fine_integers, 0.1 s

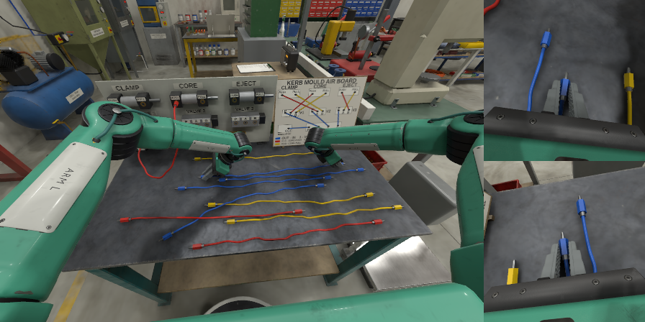R 637 -488 819, 2 -71 -70, -100 -4 1, 15. L 623 93 819, -2 70 -72, 100 3 1, 15. Base. Head -6 44. Camera 139 -10 1364, 71 -7 -70, -10 -100 0
63734,-48772,81947,17919,-17239,7436,1457,62275,9322,81910,-17345,-17952,-7125,1459,0,0,0,-989,7683

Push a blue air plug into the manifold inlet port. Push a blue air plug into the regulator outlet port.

64057,-48111,85487,18465,-16817,7655,0,62282,9380,85676,-17822,-17723,-7392,0,-8,-3,1,-993,7681
